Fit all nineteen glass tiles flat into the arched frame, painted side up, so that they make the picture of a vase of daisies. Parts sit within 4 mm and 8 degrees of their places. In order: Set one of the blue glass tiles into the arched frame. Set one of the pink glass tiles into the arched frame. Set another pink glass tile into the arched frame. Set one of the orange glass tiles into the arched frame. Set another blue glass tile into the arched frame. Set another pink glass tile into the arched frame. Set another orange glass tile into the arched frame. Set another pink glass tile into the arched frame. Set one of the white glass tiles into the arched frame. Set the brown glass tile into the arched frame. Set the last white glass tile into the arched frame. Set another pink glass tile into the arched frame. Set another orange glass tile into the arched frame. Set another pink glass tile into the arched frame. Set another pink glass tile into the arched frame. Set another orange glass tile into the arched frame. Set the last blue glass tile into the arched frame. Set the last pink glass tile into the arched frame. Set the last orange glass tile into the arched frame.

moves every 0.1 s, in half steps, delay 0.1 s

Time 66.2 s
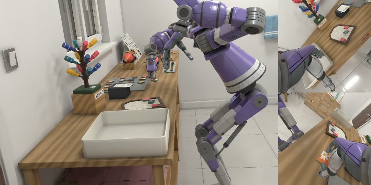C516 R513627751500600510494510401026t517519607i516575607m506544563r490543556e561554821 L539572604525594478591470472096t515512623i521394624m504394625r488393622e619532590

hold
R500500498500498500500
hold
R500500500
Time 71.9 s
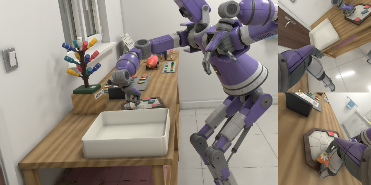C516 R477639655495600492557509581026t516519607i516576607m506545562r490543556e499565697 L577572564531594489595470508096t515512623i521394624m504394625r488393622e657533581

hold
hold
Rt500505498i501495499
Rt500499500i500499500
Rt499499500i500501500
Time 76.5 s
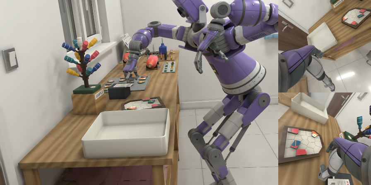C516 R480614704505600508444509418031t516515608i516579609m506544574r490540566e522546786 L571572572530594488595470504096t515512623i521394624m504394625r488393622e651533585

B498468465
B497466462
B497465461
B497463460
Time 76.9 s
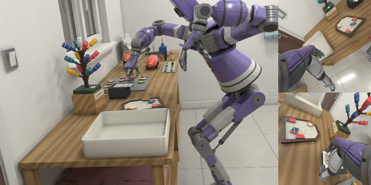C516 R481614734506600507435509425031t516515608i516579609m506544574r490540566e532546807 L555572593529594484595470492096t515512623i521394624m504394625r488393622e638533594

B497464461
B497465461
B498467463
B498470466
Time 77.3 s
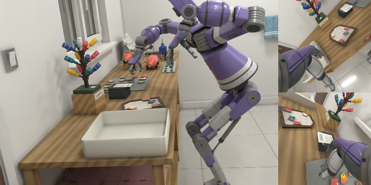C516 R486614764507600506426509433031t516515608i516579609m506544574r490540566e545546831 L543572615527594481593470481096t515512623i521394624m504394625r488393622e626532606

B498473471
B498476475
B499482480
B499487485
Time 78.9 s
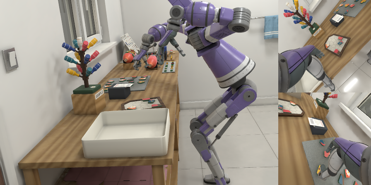C516 R493614792508600504412510453031t516515608i516579609m506544574r490540566e562546853 L534572636525594478591470471096t515512623i521394624m504394625r488393622e614533620

R493504528500574500500
R491506535500588500500e485496493
R487506537500592500500e473490487
R485506537502592500500e461492482
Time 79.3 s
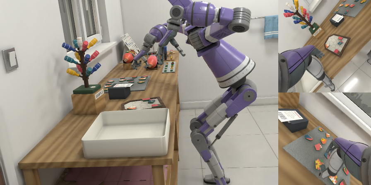C516 R491615798509600499401509508031t516515608i516579609m506544574r490540566e561547853 L534572636524594478591470471096t515512623i521394624m504394625r488393622e614533620

R483510537502592498500e450496475
R480512538500594500500e446498471
R478514540500594500500e445500467
R478516540500592500500e447502465
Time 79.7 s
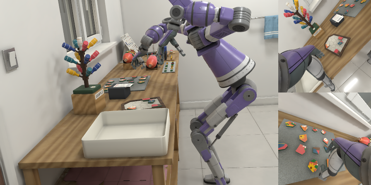C516 R488617806506600493428510569031t516515608i516579609m506544574r490540566e552546848 L534572636524594478591470471096t515512623i521394624m504394625r488393622e614532620

R476518540502592500500e447504463
R472518540502592498500
R470520539500592498500
R468524541500594500500
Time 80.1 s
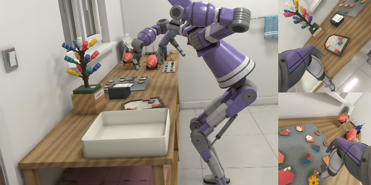C516 R482620815501600490489510599031t516515608i516579609m506544574r490540566e541547841 L534572636524594478591470471096t515512623i521394624m504394625r488393622e614533620

R466530541502592500500e456528458
R464532541502590500500e454528452
R466534537502578500500
R471536531500568502500
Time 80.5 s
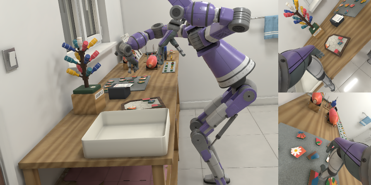C516 R474627824495600492553509584031t516515608i516579609m506544574r490540566e531553832 L534572636524594478591470471096t515512623i521394624m504394625r488393622e614533620

R480534522500546502500
R486532517502528500500
R493526507502512500500
R498520502
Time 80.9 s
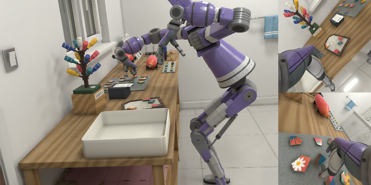C516 R470634828493600494576509564031t516515608i516579609m506544574r490540566e525561823 L534572636524594478591470471096t515512623i521394624m504394625r488393622e614533620

R498510502500500502500
hold
R500500500
hold
R500502502
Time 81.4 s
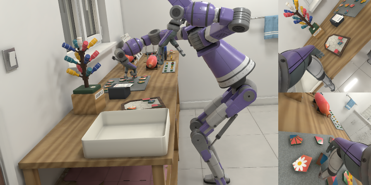C516 R470636828493600494577510564031t516515608i516579609m506544574r490540566e524563823 L534572636525594478591470471096t515512623i521394624m504394625r488393622e614533620

R496510504
R491520505
R494522503
R496518502
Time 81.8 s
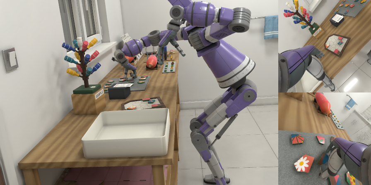C516 R469639829493600494576510564031t516515608i516579609m506544574r490540566e524565821 L534572636525594478591470471096t515512623i521394624m504394625r488393622e614533620

R500510502500502500500
R500502500
hold
hold
R500500500t500502499i500498499
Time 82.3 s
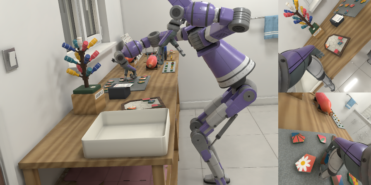C516 R469640829493600494577510563031t516515608i516579609m506544574r490540566e523566820 L534572636525594478591470471096t515512623i521394624m504394625r488393622e614533620

Rt501504499i501496499
Ri501496499
Rt501505500i501495500
Rt500502499i500498499
Rt499504499i500496499m500500498r500500498
R500500500t500505498m500500497r500500497
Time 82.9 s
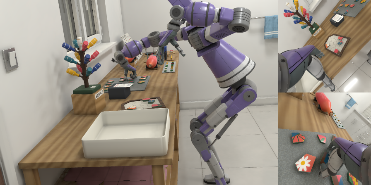C516 R469640829493600494577510563027t517518607i516575608m506544574r490540566e523566820 L534572636525594478591470471096t515512623i521394624m504394625r488393622e614533620

R500490500t500506499i501495499m500500497
R500478498500498500500i501494498m500500497r500500497
R499470492500494500500t500507499i501493498m500500497r500500497
R498466482500486500500t500508498i501492498m500500497
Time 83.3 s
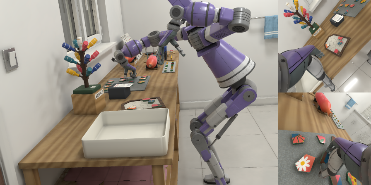C516 R469638829493600494577510563026t516518607i516575608m506544571r490540563e523565821 L534572636525594478591470471096t515512623i521394624m504394625r488393622e614533620

R494458455500468500500m500500497r500501497e499462506
R490450429500450500500t500509497m500500497e500452502
R491448399500430500500t501510497i502491497m500500497r500501498e496454496
R493452381500414500500e495456489
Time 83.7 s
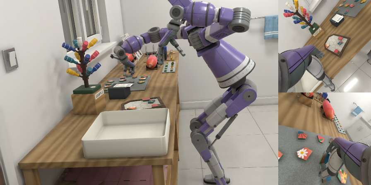C516 R468629820494600492560510579026t516519607i516575608m506544567r490541559e524558822 L534572636525594478591470471096t515512623i521394624m504394625r488393622e614533620

R494456369500406500500i501490497m500501498r500501498e490458479
R498462365500402500500e490464477
R504470370500404498500e490470475
R510474372498404498500e490470475
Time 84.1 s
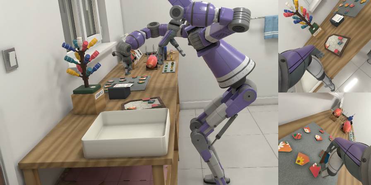C516 R467620793500600491497509600026t517519607i516575607m506545564r490542557e522549818 L534572636525594478591470471096t515512623i521394624m504394625r488393622e614533620

R514476369498404500500e492474475
R518480369498404500500e492480475
R524488372498402500500e491484471
R528490376498404500500e492488475
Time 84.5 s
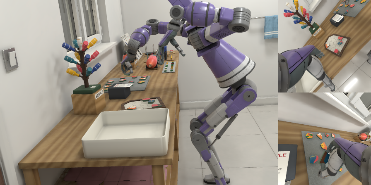C516 R470615764507600494432509572026t517519607i516575607m506545564r490542557e520543812 L534572636525594478591470471096t515512623i521394624m504394625r488393622e614533620

R533492379498406500500e490496473
R537496377498404500500e489502469
R541502377498404500500e489502469
R547506378498402500500e487510465
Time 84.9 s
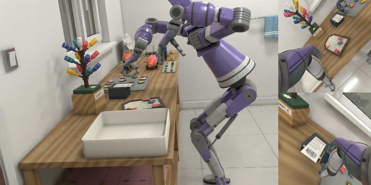C516 R476613741509600499402509518026t517519607i516575607m506545564r490542557e518541806 L534571636525594478591470471096t515512623i521394624m504394625r488393622e614533620

R553510380498402498500e486514457
R557518381498404498500e485522448
R561524383498406500500e484530438
R565534387498406498500e486534430
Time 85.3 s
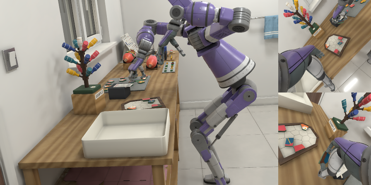C516 R488616712507599507421510440026t517519607i516575607m506545564r490542557e515544795 L534572636525594478591470471096t515512623i521394624m504394625r488393622e614532620

R568544390498406498500e489556427
R566548396496412500500e495596427
R562556411498424498500t499510497m500500499r500501499e504626434
R551554430498440498500e514614437
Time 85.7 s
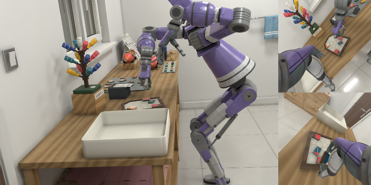C516 R501623691502599510470511405026t517519607i516575607m506545564r490542557e512557780 L534572636525594478591470471096t515512623i521394624m504394625r488393622e614532620

R538540453498458500500e518586455
R525524470498472502500e517558469
R513518485500486502500e512536481
R505518494500496500500e509526495
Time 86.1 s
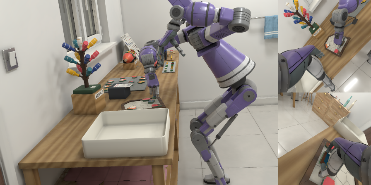C516 R511633677499600509512509401026t517519607i516575607m506545563r490543556e515576769 L534572636525594478591470471096t515512623i521394624m504394625r488393622e614533620

R500512500
hold
hold
hold
